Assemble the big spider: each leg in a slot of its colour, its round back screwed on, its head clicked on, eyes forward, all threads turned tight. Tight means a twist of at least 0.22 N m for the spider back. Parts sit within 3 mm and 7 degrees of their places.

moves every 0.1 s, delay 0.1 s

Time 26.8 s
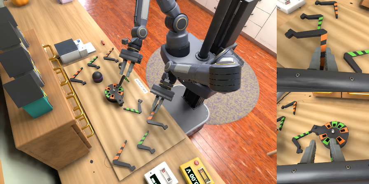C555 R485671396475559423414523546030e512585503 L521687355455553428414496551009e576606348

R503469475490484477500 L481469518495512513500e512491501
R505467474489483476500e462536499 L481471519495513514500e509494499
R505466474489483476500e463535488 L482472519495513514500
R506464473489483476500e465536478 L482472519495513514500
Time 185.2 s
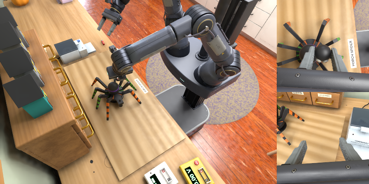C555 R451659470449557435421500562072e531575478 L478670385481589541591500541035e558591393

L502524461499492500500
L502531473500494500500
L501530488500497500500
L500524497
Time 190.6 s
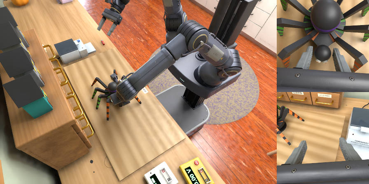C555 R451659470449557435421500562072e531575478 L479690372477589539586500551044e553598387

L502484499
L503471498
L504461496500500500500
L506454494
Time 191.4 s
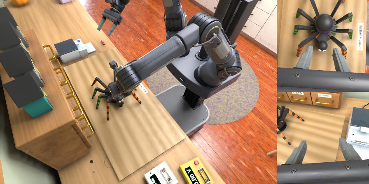C555 R451659470449557435421500562072e531575478 L482661366477589539586500551044e563590386

L502489500
hold
L501501502
hold
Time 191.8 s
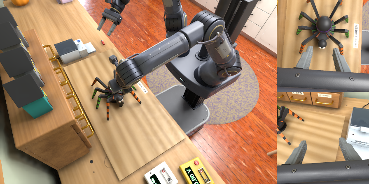C555 R451659470449557435421500562072e531575478 L482657365477589539586500551044e563589386

hold
hold
L501502502
hold
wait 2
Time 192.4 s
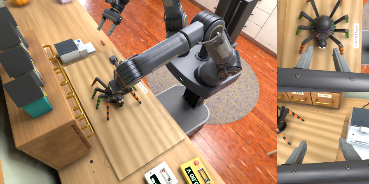C555 R451659470449557435421500562072e531575478 L482657365477589539586500551044e563589386

R504504490500496500460
R509507476500492500460e499504484
R514510462500487500460e499505479
R518512453500484500500e498507476 L501500502
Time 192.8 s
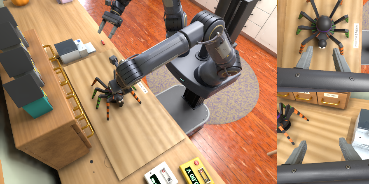C555 R454662460456557430415499553072e531576475 L482657365477589539586500551044e563589386

R519513450500483500500e497508475
R520514449500483500471e496509473
R520513449500483500500e496511472
R520514448500483500500e495513470
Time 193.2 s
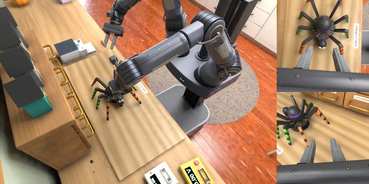C555 R462667438475557422405499531032e530579467 L482657365477589539586500551044e563589386

R519513449500483500500e495515469
R519513452499483499500e495516469
R517511459499486499500
R512508471500490500500
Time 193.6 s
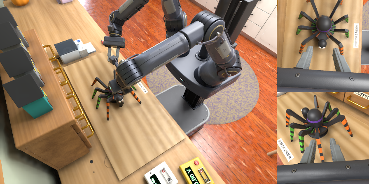C555 R469672417494557418400500508030e528583458 L482657365477589539586500551044e563589386

R507504486500494500500
R503502496
hold
hold
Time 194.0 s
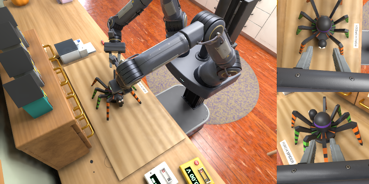C555 R471673413498557418400500502030e528584456 L482657365477589539586500551044e563589386

hold
hold
R499500503
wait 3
R501509495500501501500
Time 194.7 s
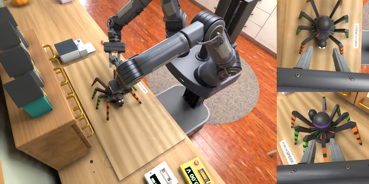C555 R471673413498557418400500502030e528584456 L482657365477589539586500551044e563589386

R501517489
R501522487
R501519489500501500500
R502512493
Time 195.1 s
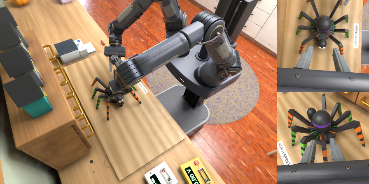C555 R471680409497558418400500503030e526588452 L482657365477589539586500551044e563589386

R501505498
hold
hold
R500500502500500500470
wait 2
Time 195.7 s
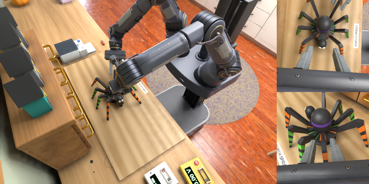C555 R471681407497558418400500504030e525589451 L482657365477589539586500551044e563589386

R501501502
hold
hold
hold
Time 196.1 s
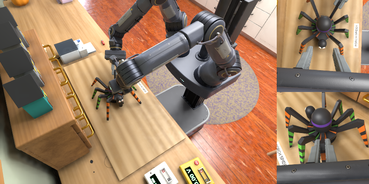C555 R471682407497557418400500504009e525589451 L482657365477589539586500551044e563589386

hold
R500501502500500500521
hold
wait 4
R501496505
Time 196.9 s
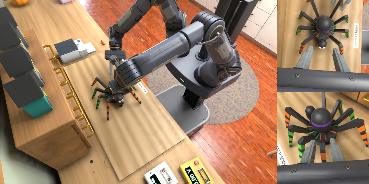C555 R471682407497558418400500504030e525589451 L482657365477589539586500551044e563589386

R501488510e505498498
R501479516e509492504
R501472520e511488511
R501470521e512487513
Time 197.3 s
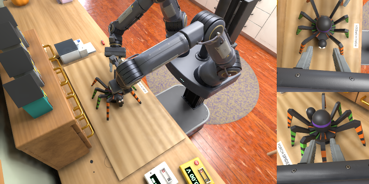C555 R471674413496558418400500504030e529584456 L482657365477589539586500551044e563589386

R501473517e511490510
R501481512e507495504
hold
hold
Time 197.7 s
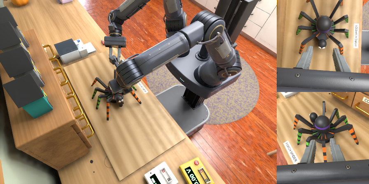C555 R471665417497558418400500504030e533580461 L482657365477589539586500551044e563589386

hold
hold
hold
hold
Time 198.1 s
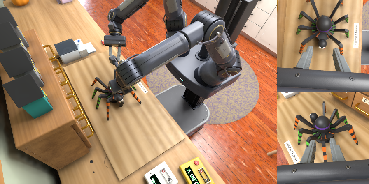C555 R471665417497558418400500504030e533580461 L482657365477589539586500551044e563589386

R500500502
hold
hold
hold
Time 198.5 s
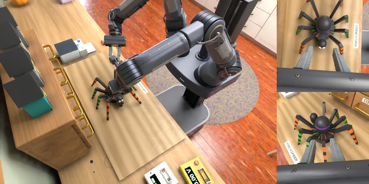C555 R471665417497558418400500504030e533580461 L482657365477589539586500551044e563589386

hold
hold
hold
hold
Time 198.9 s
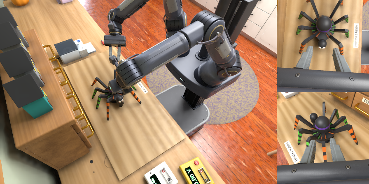C555 R471665417497558418400500504030e533580461 L482657365477589539586500551044e563589386

done
